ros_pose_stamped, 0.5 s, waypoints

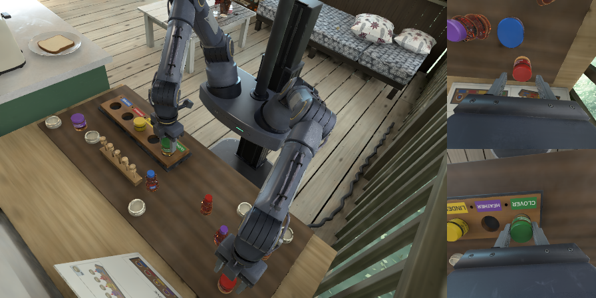R 495 -27 859, 0 0 -100, -1 100 0, 43. L 675 414 862, 20 0 -98, -1 100 0, 62. Base. Camera 888 457 1577, -55 -35 -75, -66 74 13
right_pose: {position: {x: 0.4951, y: -0.0274, z: 0.8592}, orientation: {x: 0.005, y: -1.000, z: 0.001, w: 0.001}}
right_gripper: {position: 0.0428}
left_pose: {position: {x: 0.6755, y: 0.4141, z: 0.8623}, orientation: {x: -0.004, y: 0.995, z: 0.000, w: 0.103}}
left_gripper: {position: 0.0620}
base: {forward: 0.0000, left: 0.0000, turn_left: 0.000}

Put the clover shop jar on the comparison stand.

right_pose: {position: {x: 0.4956, y: -0.0278, z: 0.8495}, orientation: {x: 0.005, y: -1.000, z: 0.000, w: 0.000}}
right_gripper: {position: 0.0336}
left_pose: {position: {x: 0.6754, y: 0.4142, z: 0.8485}, orientation: {x: -0.004, y: 0.995, z: 0.000, w: 0.102}}
